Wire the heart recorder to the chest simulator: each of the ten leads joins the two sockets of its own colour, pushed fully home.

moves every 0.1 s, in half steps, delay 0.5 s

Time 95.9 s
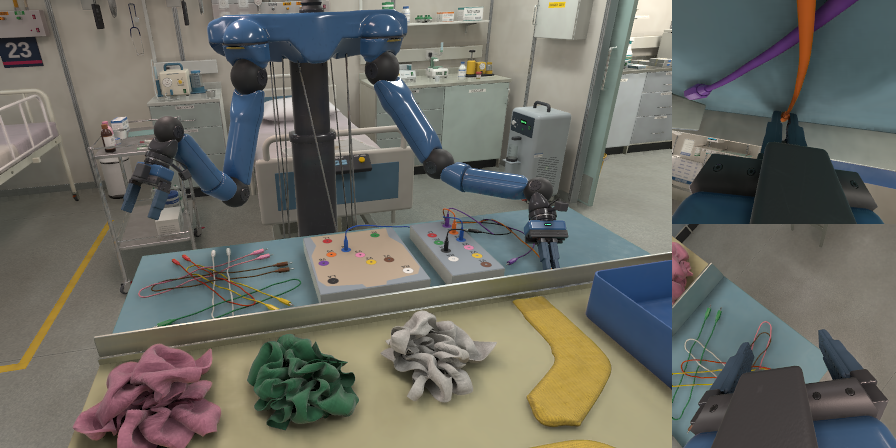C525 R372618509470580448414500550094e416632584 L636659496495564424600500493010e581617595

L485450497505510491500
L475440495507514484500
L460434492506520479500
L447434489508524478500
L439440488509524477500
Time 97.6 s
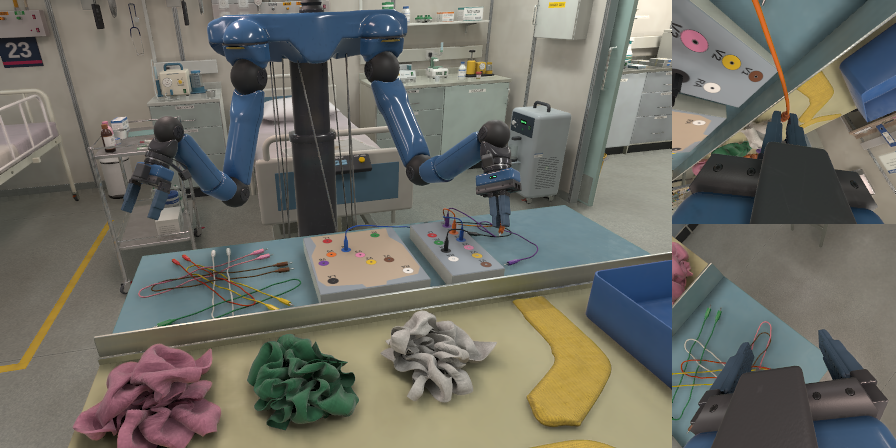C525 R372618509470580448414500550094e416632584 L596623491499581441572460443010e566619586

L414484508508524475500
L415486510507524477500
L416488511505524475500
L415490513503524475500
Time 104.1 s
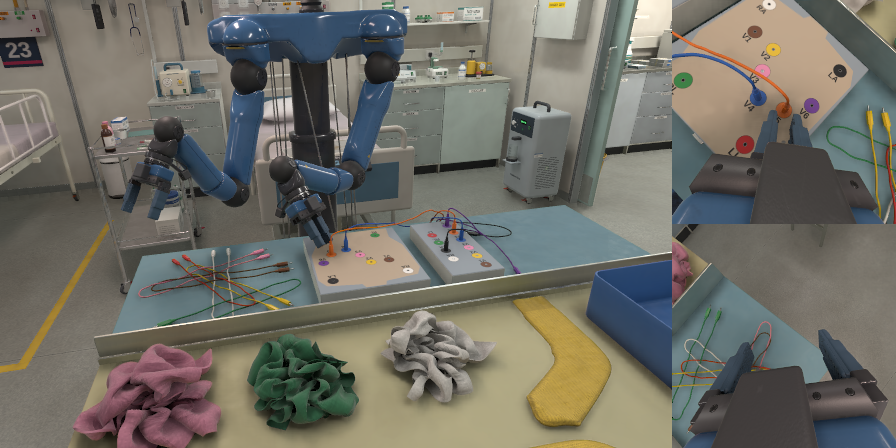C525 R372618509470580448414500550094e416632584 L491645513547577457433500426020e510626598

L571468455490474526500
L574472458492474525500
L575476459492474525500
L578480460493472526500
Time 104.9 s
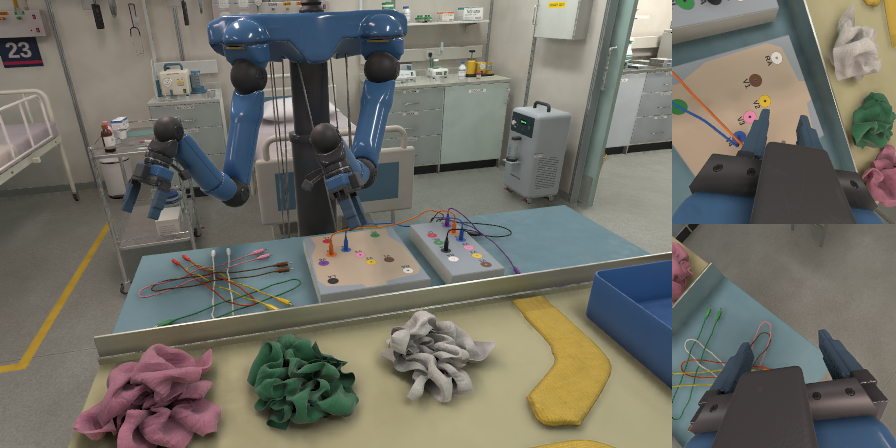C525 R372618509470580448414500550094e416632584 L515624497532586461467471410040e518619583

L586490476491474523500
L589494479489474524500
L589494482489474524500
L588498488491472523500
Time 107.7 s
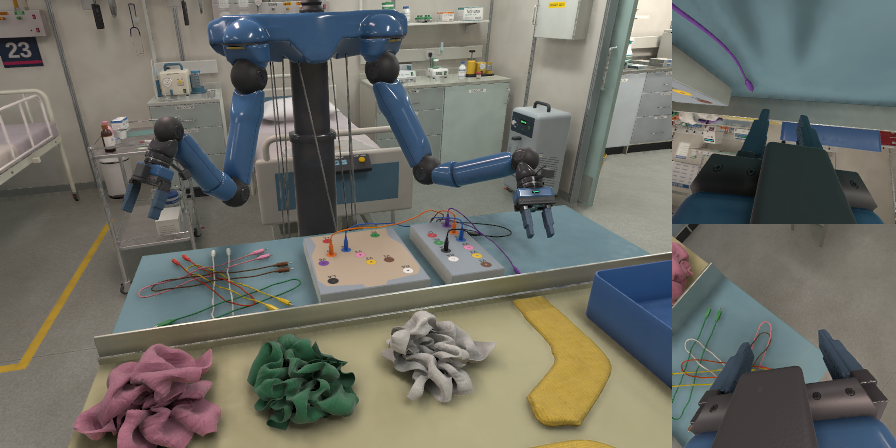C525 R372618509470580448414500550094e416632584 L633644513500566424600498498040e574625605

L466500481
L455502477
L454504475
L454508475
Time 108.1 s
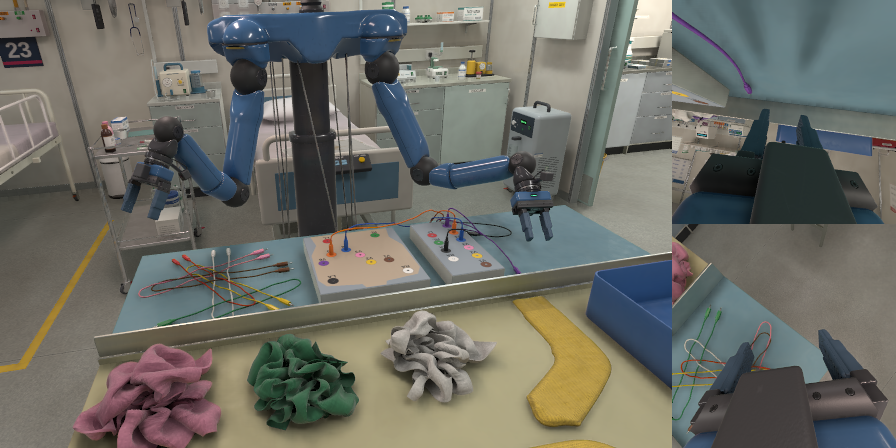C525 R372618509470580448414500550094e416632584 L634645514501564424600500502040e572627607

L454510475498500501500
L458512477
L465512482
L480506491
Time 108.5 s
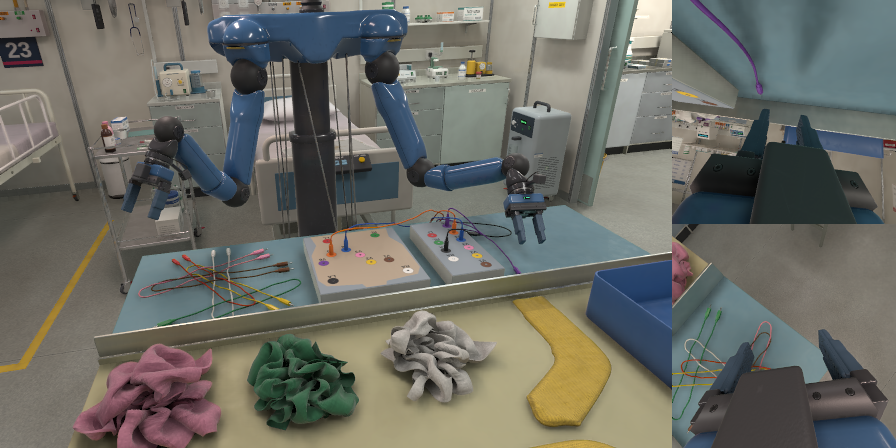C525 R372618509470580448414500550094e416632584 L626646510501565424600500501040e569628607

L493502498
L500500500
hold
L502500499500500500486
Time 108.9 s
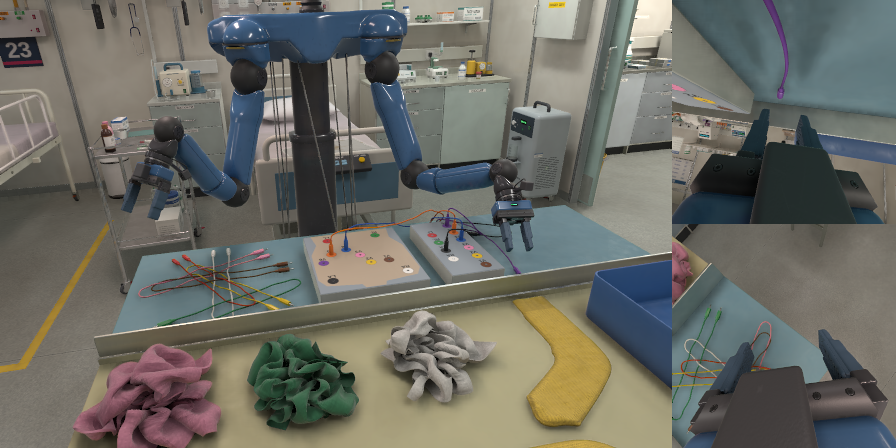C525 R372618509470580448414500550094e416632584 L618648505501564423600500502040e564630607

L500508487
L501516476
L501522476
L501524479500498500500
L500528487
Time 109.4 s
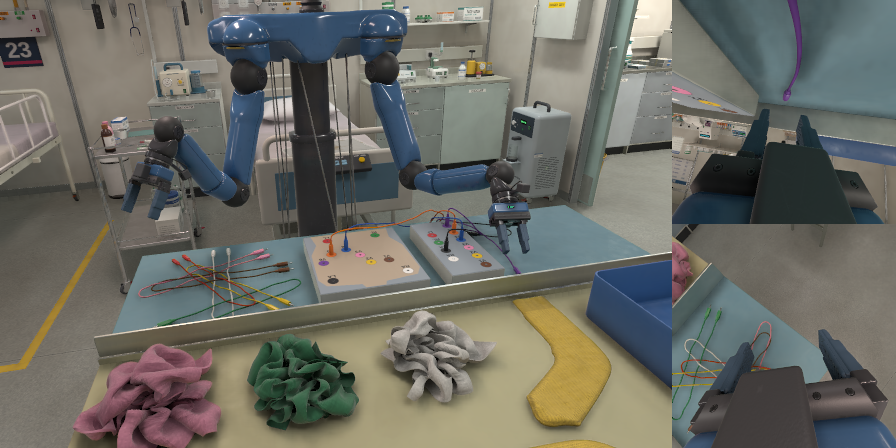C525 R372618509470580448414500550094e416632584 L615649504501564423600500501040e563630607

L501528494
L500522500
L500514500
hold
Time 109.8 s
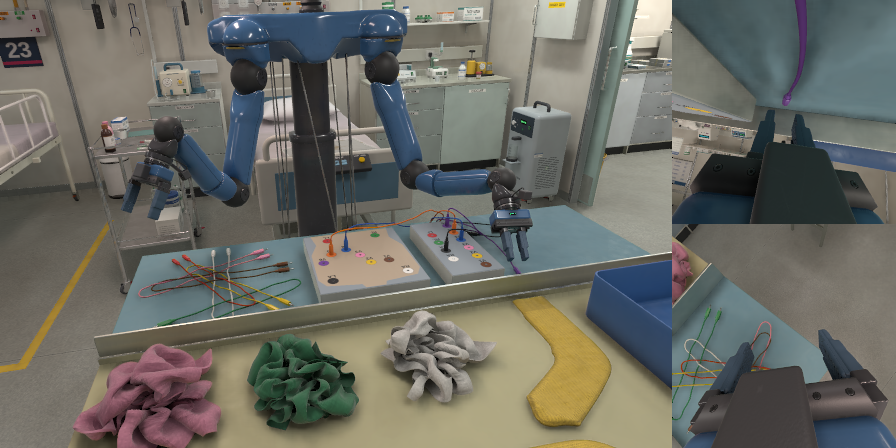C525 R372618509470580448414500550094e416632584 L615653499501564423600500502026e564629604

L500502500
L500500500500500500473
hold
hold
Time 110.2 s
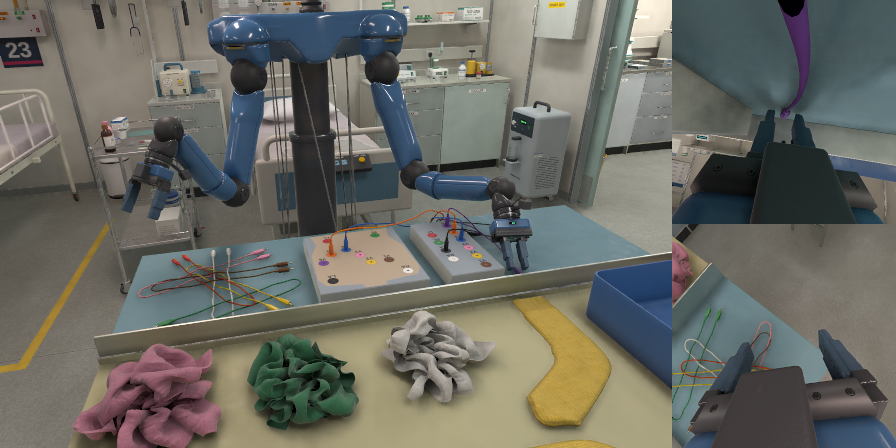C525 R372618509470580448414500550094e416632584 L615658497502564423600500502026e564629604

hold
hold
hold
hold
hold
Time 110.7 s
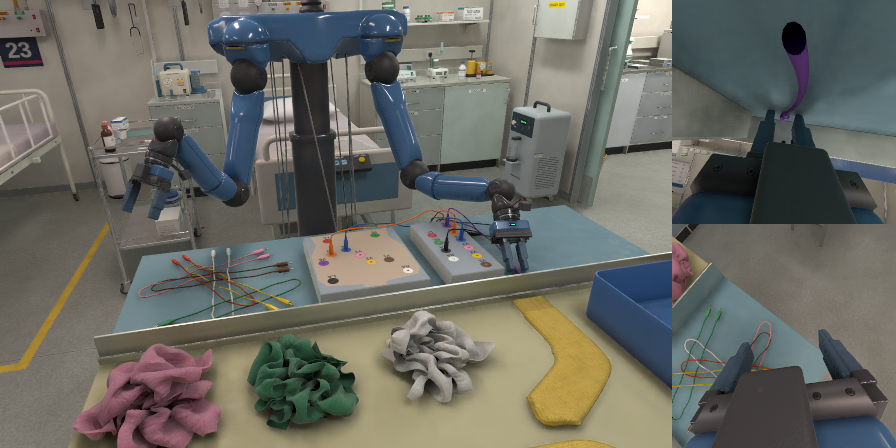C525 R372618509470580448414500550094e416632584 L615659497502564423600500502026e563629604

L498484501502502499500
L494464499505504496500
L486448496506510492500
L475440492508516488500
L464436488513522484500
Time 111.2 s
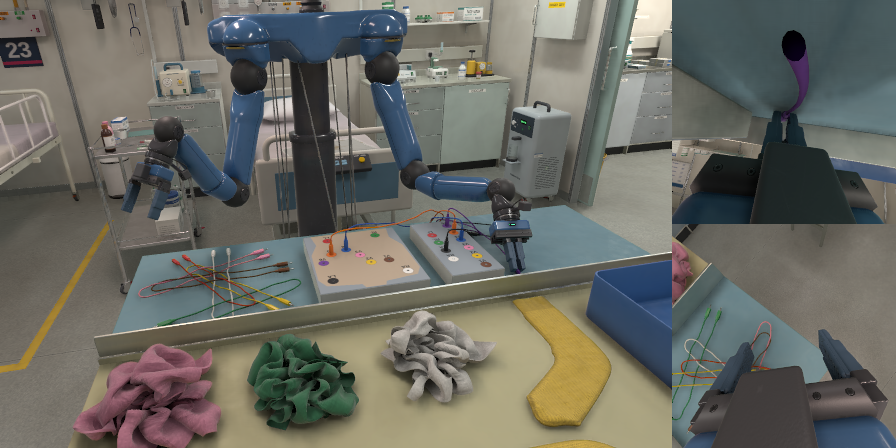C525 R372618509470580448414500550094e416632584 L615659497502564423600500502010e563629604

L457436486515524483500
L449436485515526483500
L445440486516526482500
L442446486516526482500
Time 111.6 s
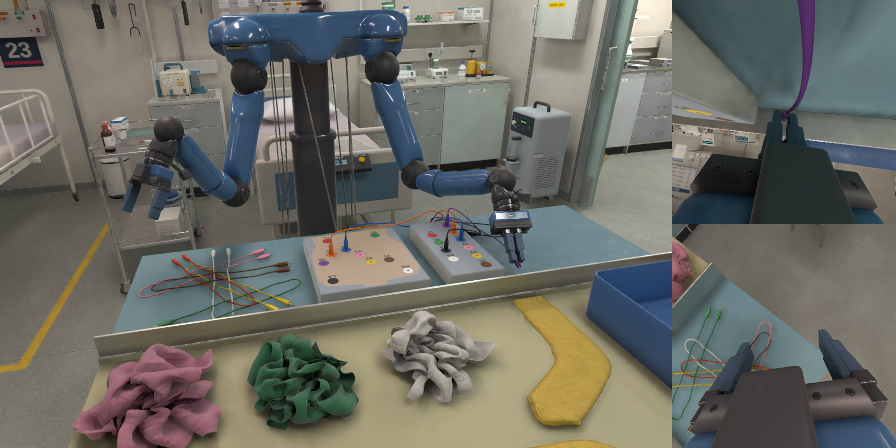C525 R372618509470580448414500550094e416632584 L613651497500567426600496497010e564628602

L437450487515526483500
L433454488513526481500
L431456489513526481500
L429458489513526481500
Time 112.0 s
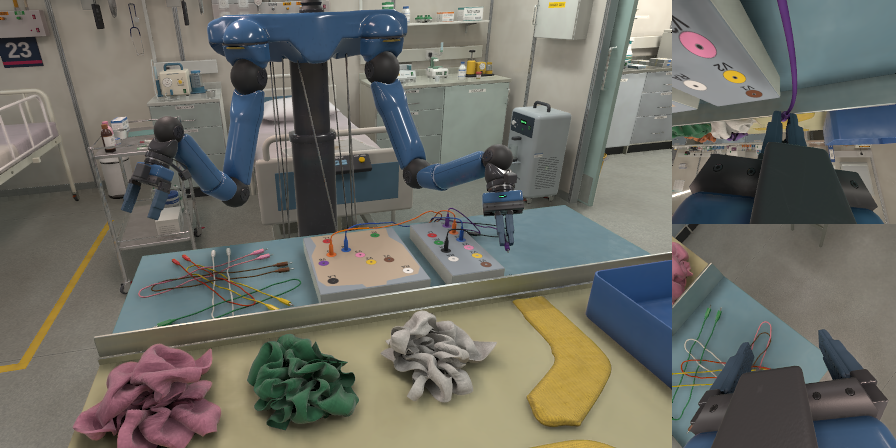C525 R372618509470580448414500550094e416632584 L603637494497575434596484477010e564625595

L427462490513526481500
L426466491513526481500
L424470492512526480500
L424474495509524480500
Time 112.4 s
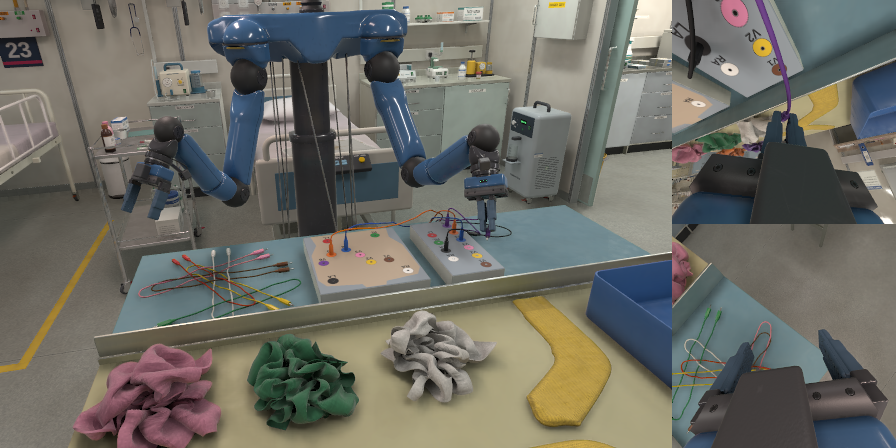C525 R372618509470580448414500550094e416632584 L588626491496582443586474457010e562621586

L424474495505524478500
L422476496502526477500
L421480498499526477500
L419484499497524477500
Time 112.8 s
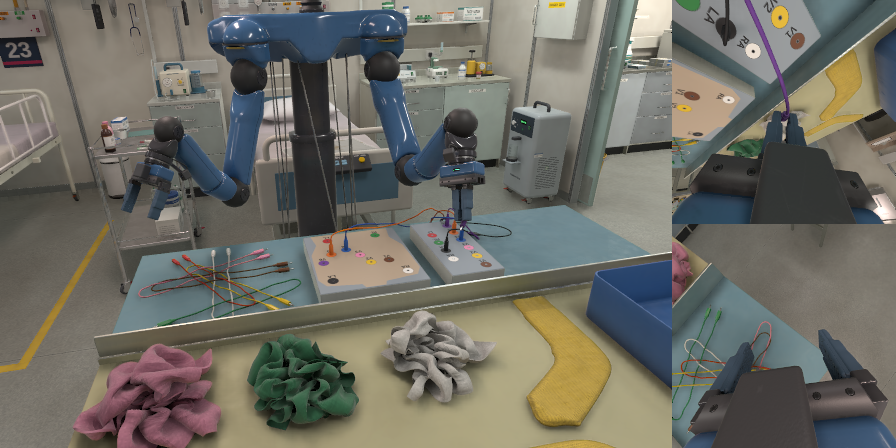C525 R372618509470580448414500550094e416632584 L572618489498588452571468438010e556616578

L420486500497524477500
L420488503498526476500
L419494505501526476500
L420498506503524475500
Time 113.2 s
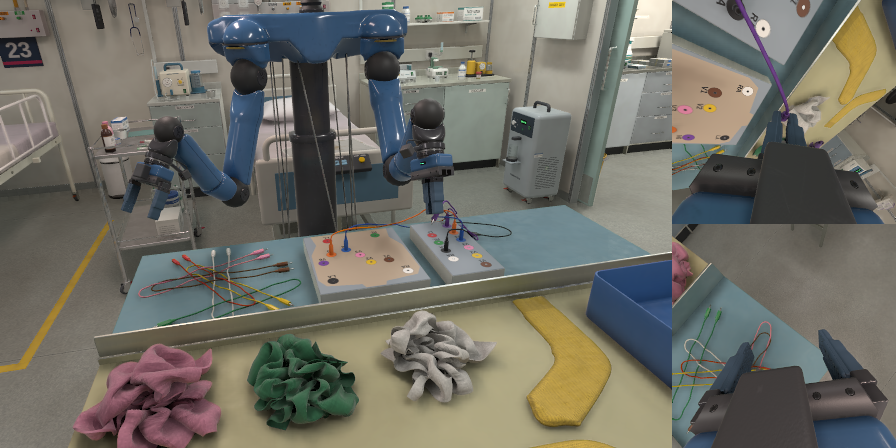C525 R372618509470580448414500550094e416632584 L555612488505589455551459425010e547614573

L419500509504524473500
L419504512505524475500
L420508513507524477500
L423514516508522475500
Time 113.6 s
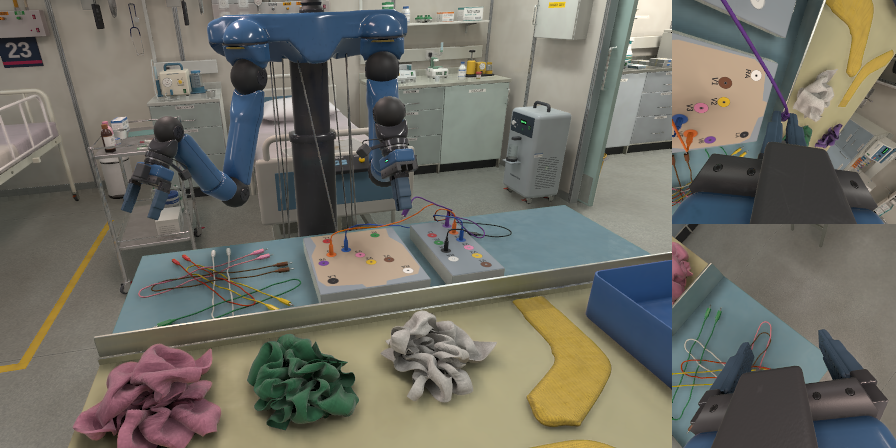C525 R372618509470580448414500550094e416632584 L539610488512587452531451418010e535614573

L424518518510522474500
L427524518511522473500
L431530520514520473500
L437538521517518473500
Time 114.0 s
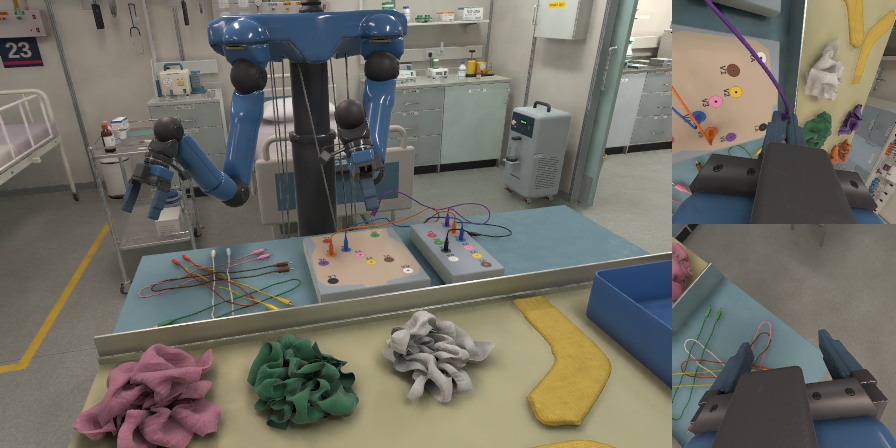C525 R372618509470580448414500550094e416632584 L519610490521585452502451413010e523614575

L444544520520516474500
L454552520521514475500
L466558518523512474500
L480562514520512474500
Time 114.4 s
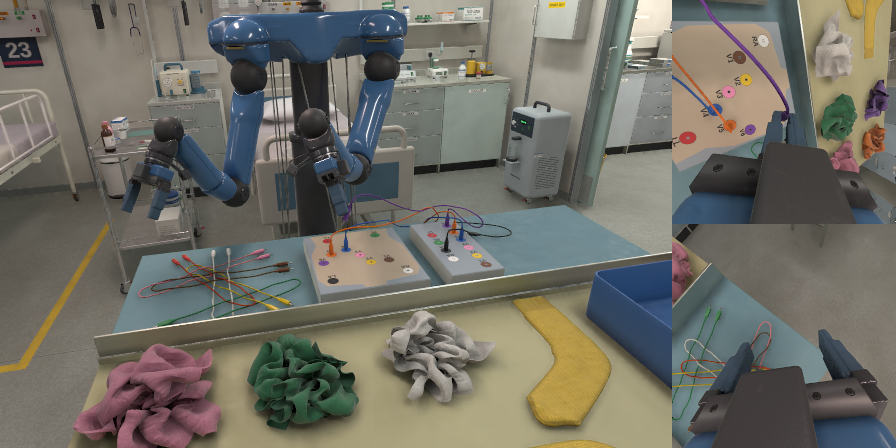C525 R372618509470580448414500550094e416632584 L502615494530584455477460411010e513614578

L491562508517512473500
L497554503511512478500
L500538500504510486500
L501520502502506493500
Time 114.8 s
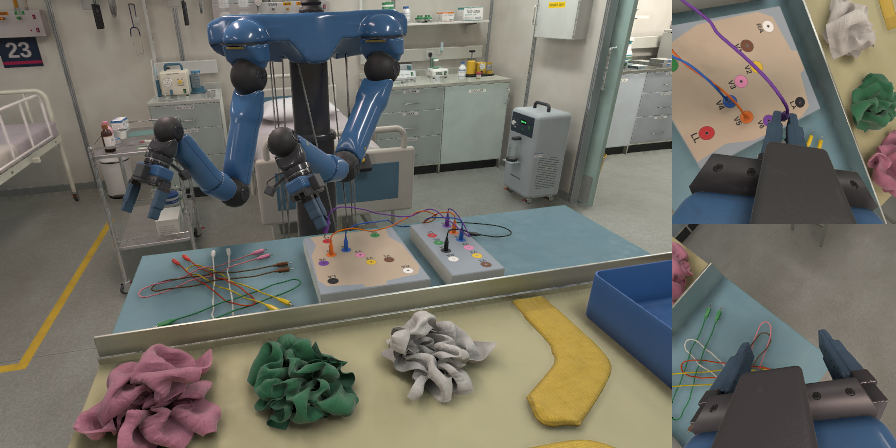C525 R372618509470580448414500550094e416632584 L491624498541583462462478410010e505612580

hold
hold
L502508499
L502516499
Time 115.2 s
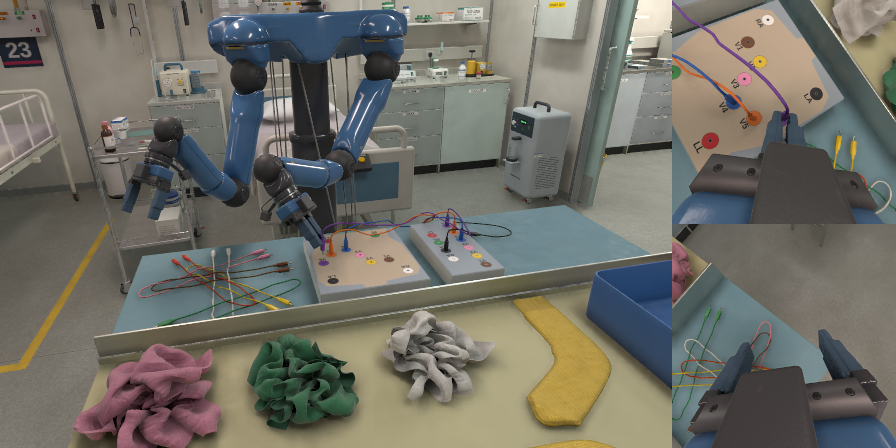C525 R372618509470580448414500550094e416632584 L488639500555577468451499413010e501612582

L500518500
L500514500
L500514500
L500514500
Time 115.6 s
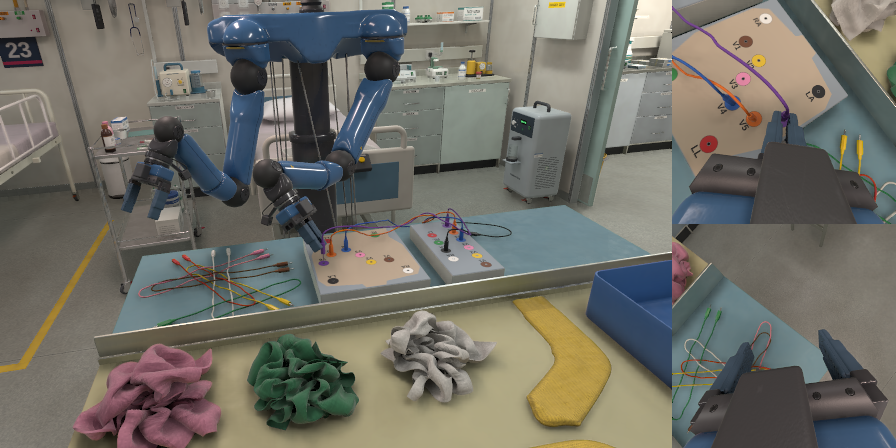C525 R372618509470580448414500550094e416632584 L488640500556576467449500414010e501612582

hold
hold
hold
L501514502503500503500
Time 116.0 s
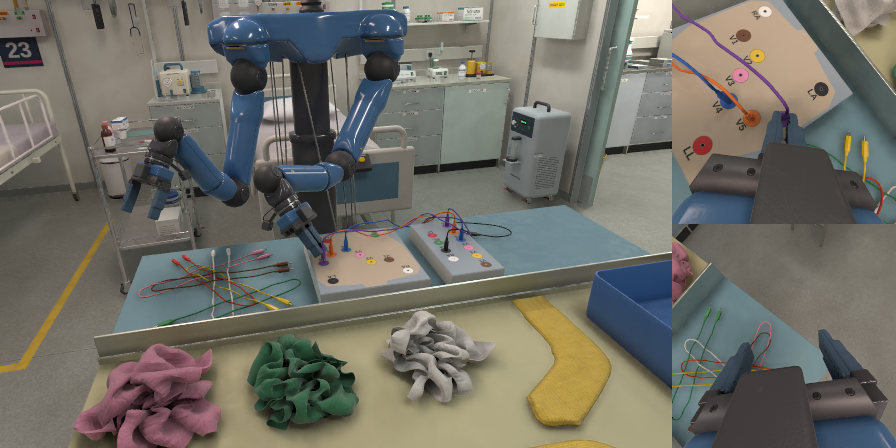C525 R372618509470580448414500550094e416632584 L488644499556576467449500414010e501613583

L503520503
L501522504504500502500
L501526504
L504526505508500504500
L504522505
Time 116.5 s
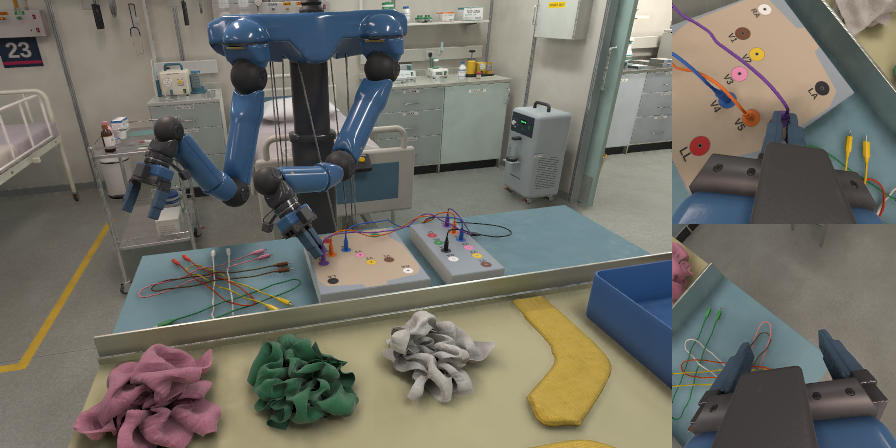C525 R372618509470580448414500550094e416632584 L488645499556576467449500414010e501613583

L504524505
hold
hold
L503516503504500502500
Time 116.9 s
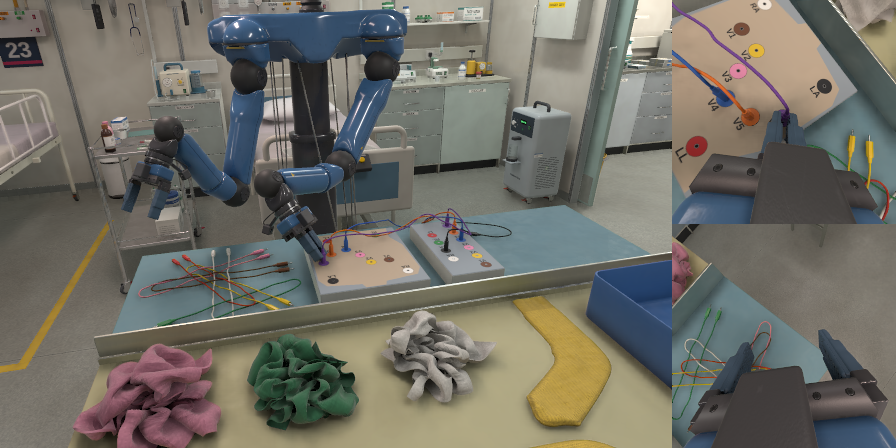C525 R372618509470580448414500550094e416632584 L488647499556576467449500414010e502613583

L501508502
L501502502503500500500
L501496502
L501496502500500500500
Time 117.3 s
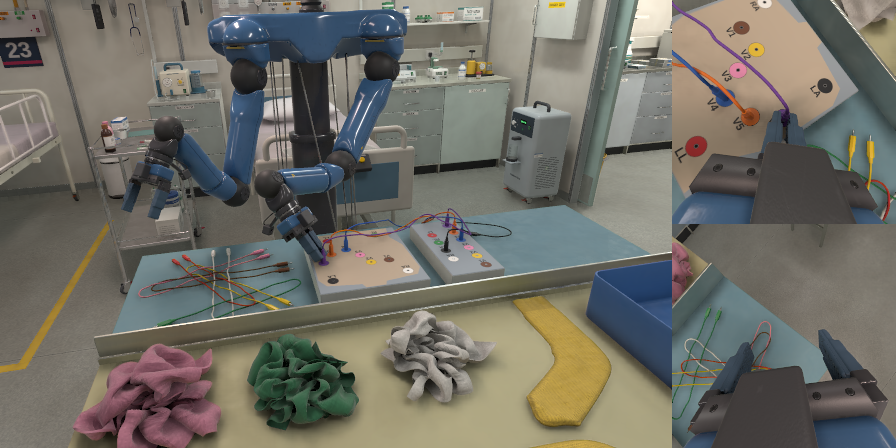C525 R372617510470580448414500550094e416632584 L488647499555577467449500414010e502613583

hold
hold
L500498500500500500511
hold
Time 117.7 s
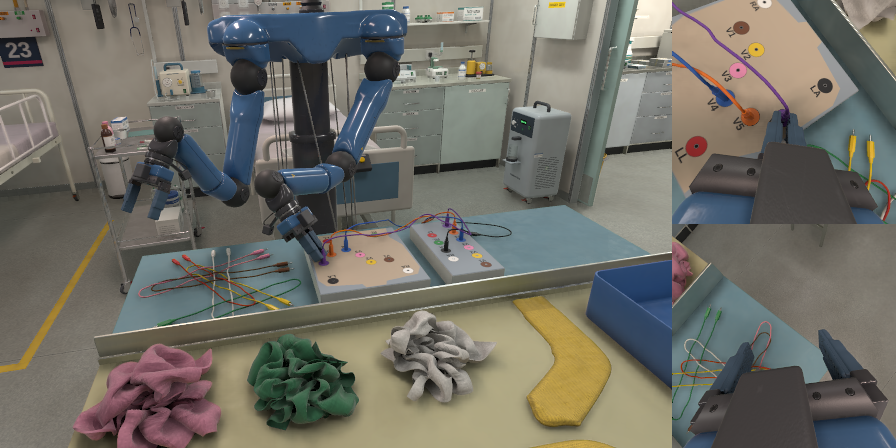C525 R372618509470580448414500550094e416632584 L488647499555577468449500414010e502613583

L500500500
L498500501
L489498509
L480492514
L479474512503500500500
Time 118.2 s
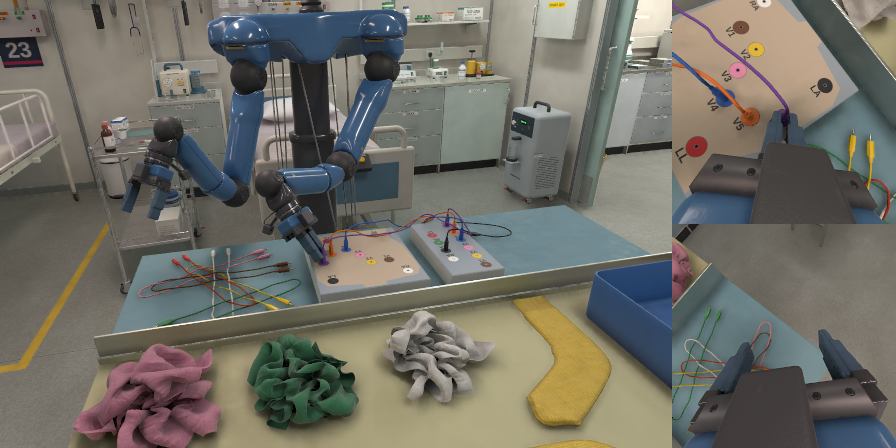C525 R372618509470580448414500550094e416632584 L488647499555577468449500414010e502613583

L486452509504498502500
L509440498505500503500
L536434484505502503500
L564438471501502504500
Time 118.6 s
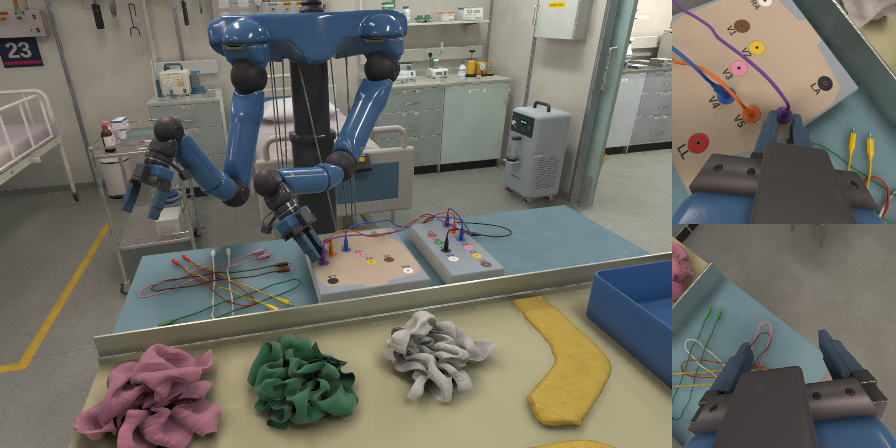C525 R372618509470580448414500550094e416632584 L487647501555577468449500414021e502613583

L582448467498504504500
L591458469498504504500
L598464474498504504500
L602470479500504503500
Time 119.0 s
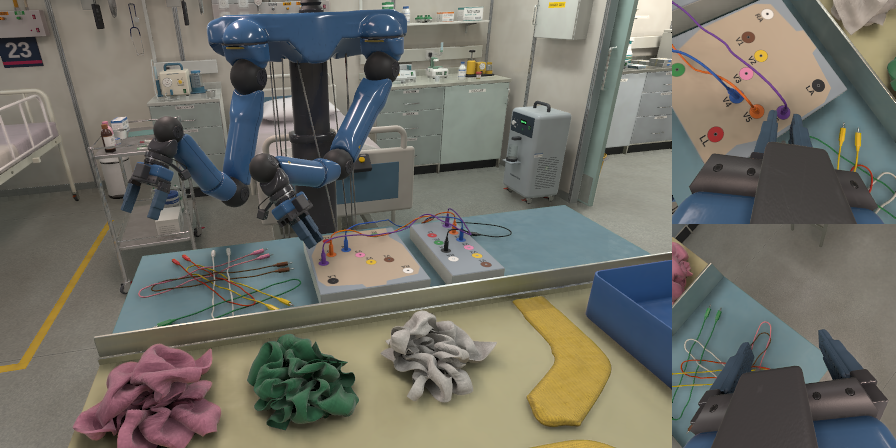C525 R372618509470580448414500550094e416632584 L487636501553579470449502414021e500611582

L601476485501502502500
L603482491501500502500
L607486498501500502500
L606490506501502502500
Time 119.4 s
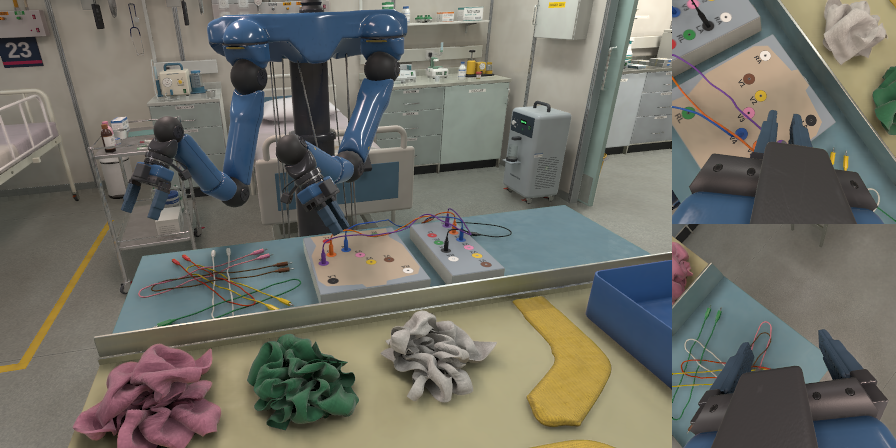C525 R372618509470580448414500550094e416632584 L505625494550581468447499415021e507611578

L604494511503502503500
L605498518503500503500
L604502523501500504500
L599506530
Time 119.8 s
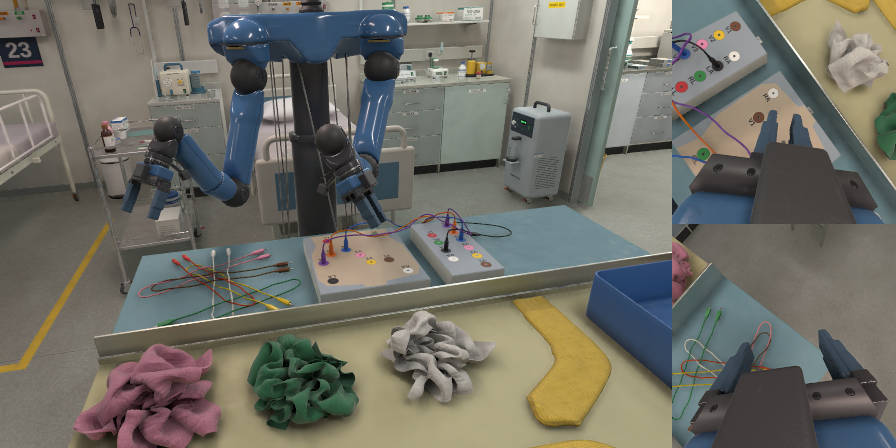C525 R372618509470580448414500550094e416632584 L528620491547582468445499416021e519614575

L599508536500502503500
L597512542501502504500
L595514547504500505500
L591518552504500505500
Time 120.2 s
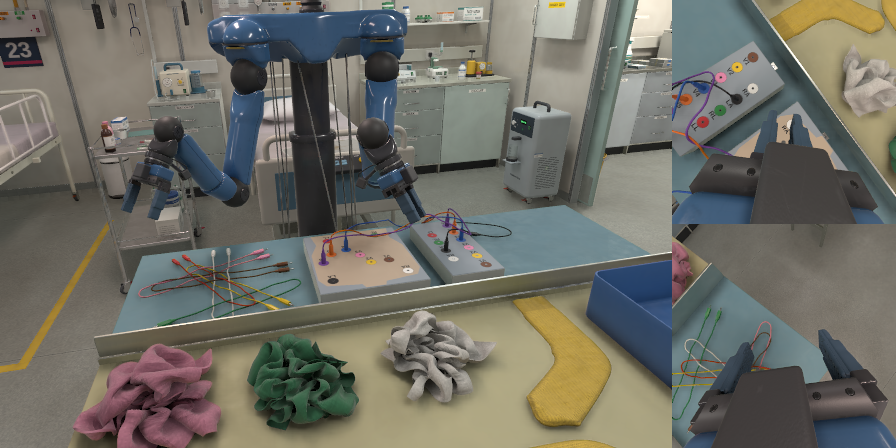C525 R372618509470580448414500550094e416632584 L551619494545584468444498417021e531617576

L588522557504500505500
L585522560505500503500
L583522564504500502500
L578526568500500500500
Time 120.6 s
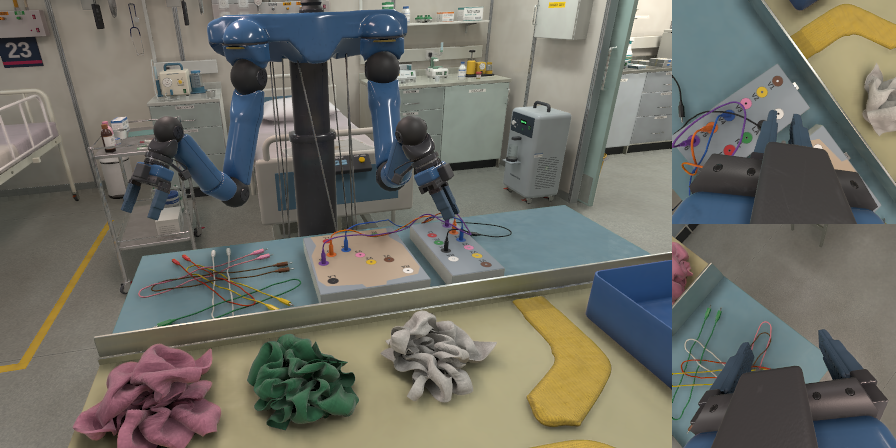C525 R372618509470580448414500550094e416632584 L573622503541585468443497418021e542622582

L577528569497502497500
L574528571496502495500
L571528574496502495500
L569530575498500494500
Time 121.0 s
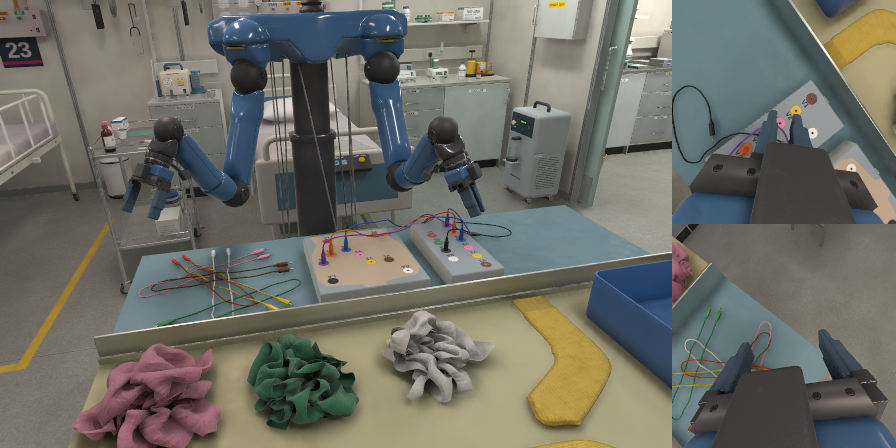C525 R372618509470580448414500550094e416632584 L591626514539587471443498418021e551625590

L566532578496500493500
L563534580496500493500
L560534580498500494500
L552530574498500494500
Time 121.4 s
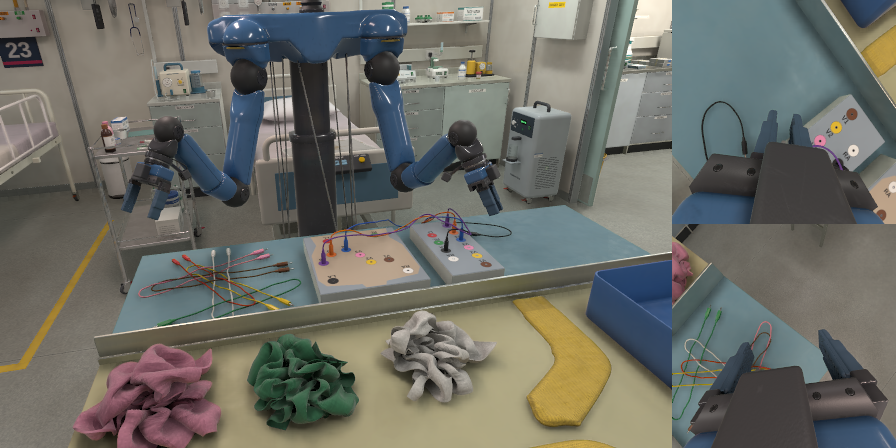C525 R372618509470580448414500550094e416632584 L610633531539586468442497419021e555631602

L543528565499500493500
L532522552499500493500
L523516538498500494500
L514508520499500496500
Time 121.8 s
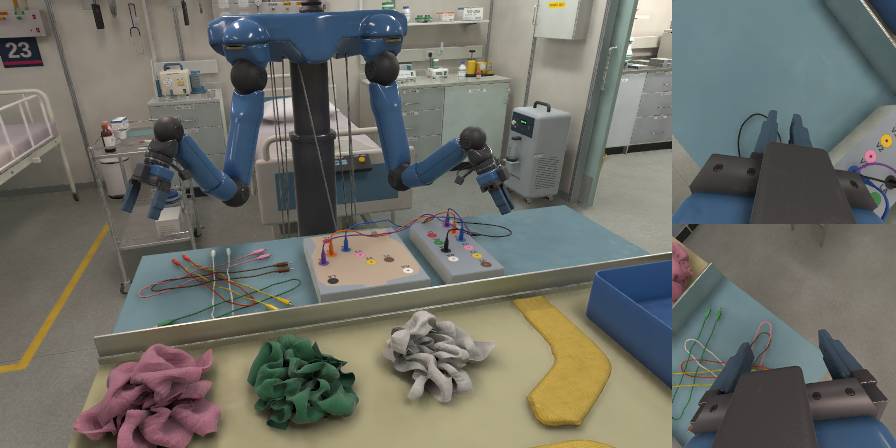C525 R372618509470580448414500550094e416632584 L623639546543584466441498419021e554635616

hold
hold
hold
hold
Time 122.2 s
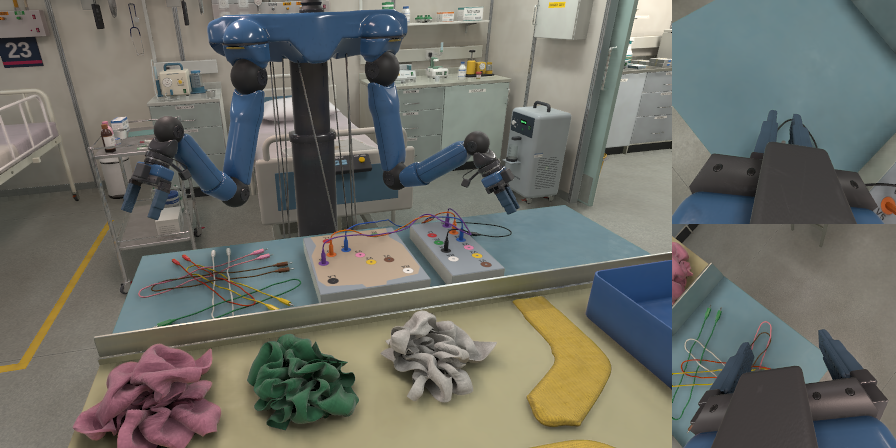C525 R372618509470580448414500550094e416632584 L633646562547581465441499419021e551637624

R500498500
R500492500e500494500 L498494501e498494501
R500482500e500482500 L500482500e498484501
R500472500e501472502 L500472500e498472501
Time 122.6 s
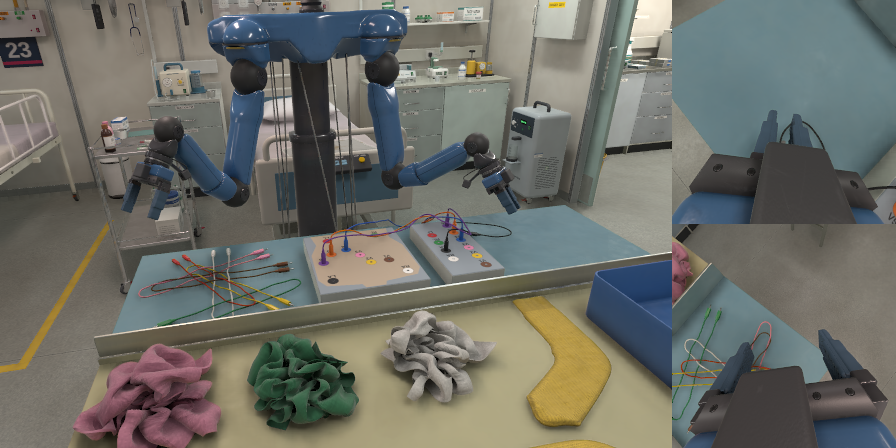C525 R372618509470580448414500550094e416632584 L634646563548580464441500419021e550637626

R501462502e500464500 L500462500e500464500
R501452502e496458495 L500452500e502460499
R500450500e495456494 L500450500e503458497
R500454500e497458497 L498454501e502460499
R498462501e500460500 L498460501e498460501
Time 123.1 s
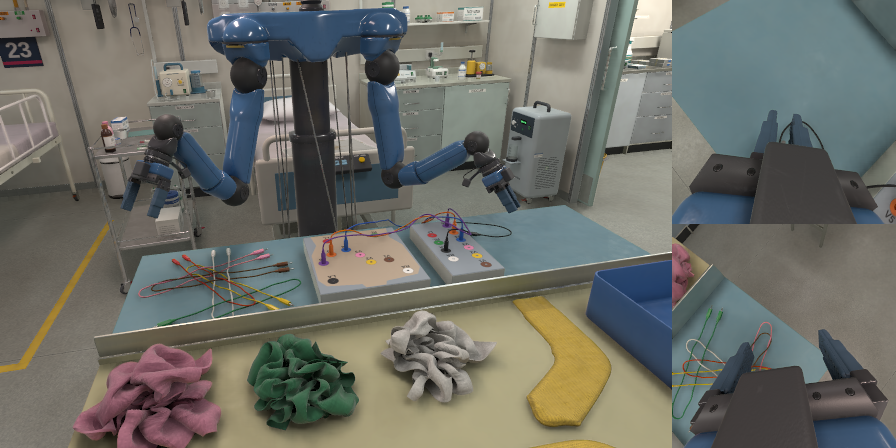C525 R372616509470580448414500550094e416630584 L634644563548580464441500419021e550635626

R498464501e501462502 L500462500e498460501
R500460500e500460500 L501462502e498460501
R500458500e500458500 L501458502e500460500
R500458500e500460500 L500458500e500460500
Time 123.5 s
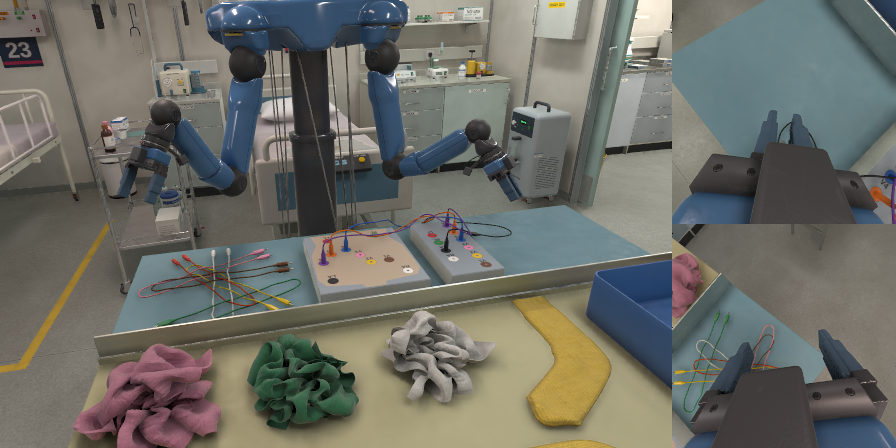C525 R372607509470580448414500550094e415621583 L634636563548580464441500419021e550627625

R500460500e500460500 L500458500e500460500
R500460500e500460500 L500460500e498460501
R500460500e501460502 L500462500e498460501
R501458502e500460500 L500460500e498460501
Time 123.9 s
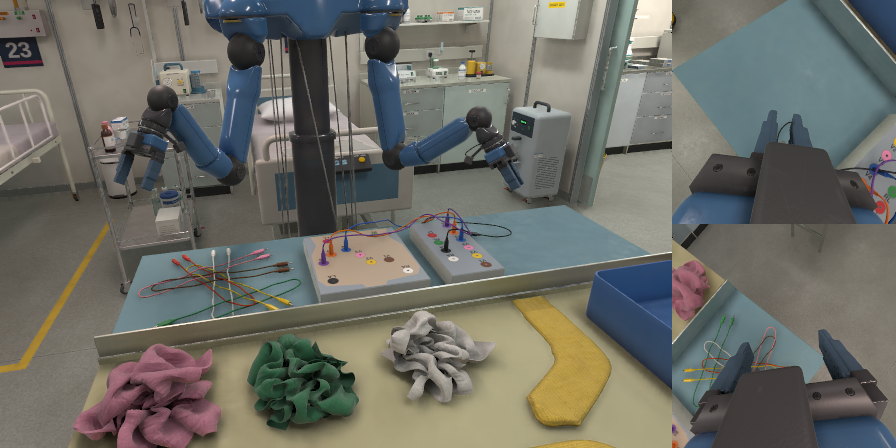C525 R372597509470580448414500550094e415612583 L634625563548580464441500419021e550618625

R501460502e500460500 L500460500e498460501
R500460500e500460500 L500460500e498460501
R500462500e501460502 L500462500e498460501
R500466500e502462506 L500464500e497460503
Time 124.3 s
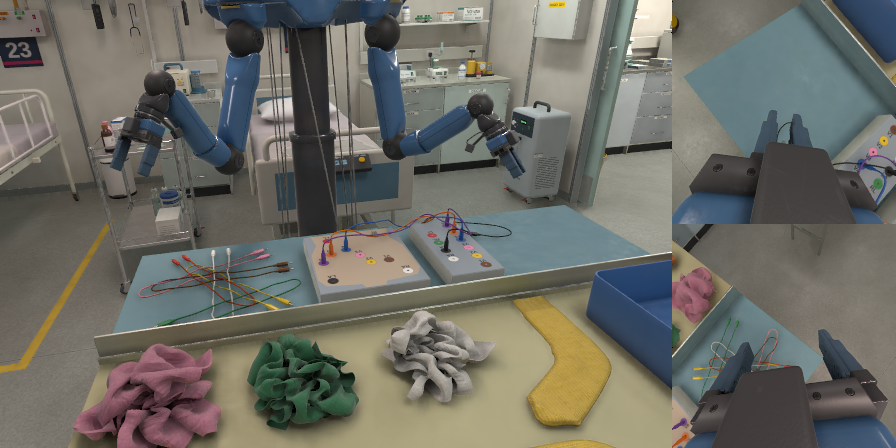C525 R372589509470580448414500550094e415603583 L634617563548580465441500419021e550609625

R500474500e505464509 L500472500e494462505
R498484501e504478507 L498484501e495476504
hold
R500498500
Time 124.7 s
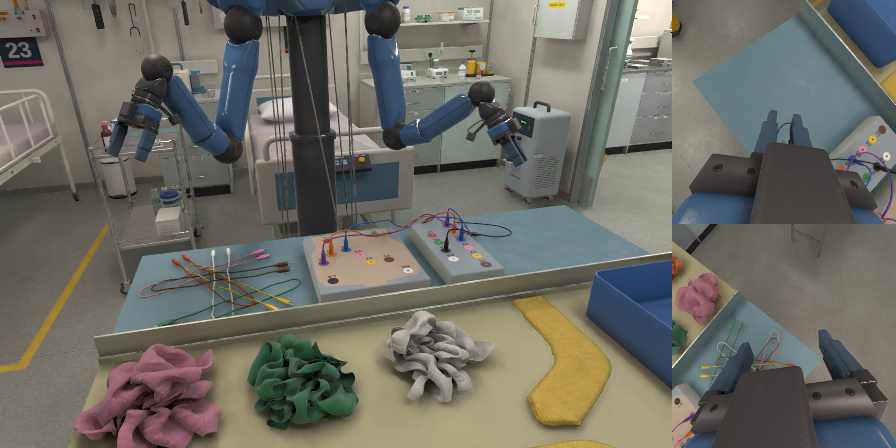C525 R372578509470580448414500550094e415594583 L634607563548580464441500419021e550599625

L502498499
hold
hold
L494494502504498507519
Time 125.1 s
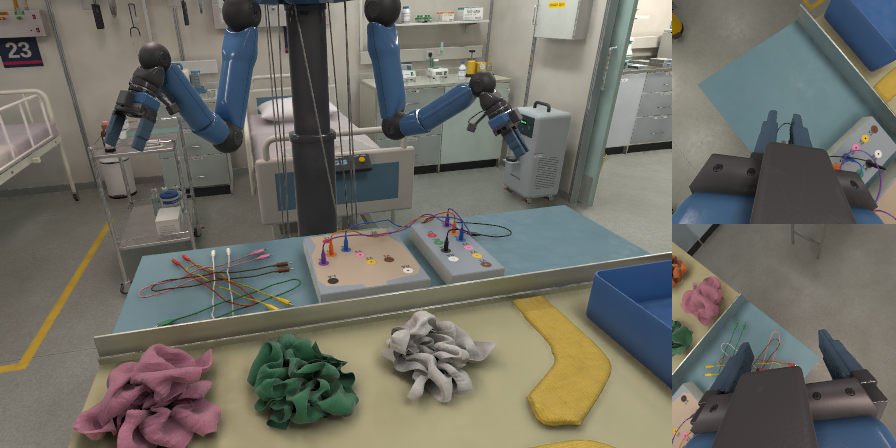C525 R372573509470580448414500550094e416587584 L634602563548580465441500419021e549592626

L488494504505496516500
L487512503507496525500
L488534502510494531500
L490544503512494531500
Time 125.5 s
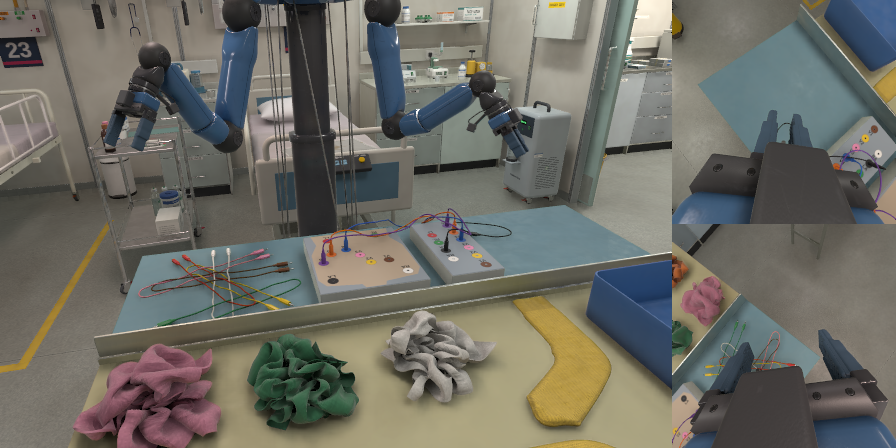C525 R372573509470580448414500550094e416587584 L634602563548580465441500419021e549592626

L488546504512494531500
L487544503512492531500
L487542503512492531500
L488542502512492531500
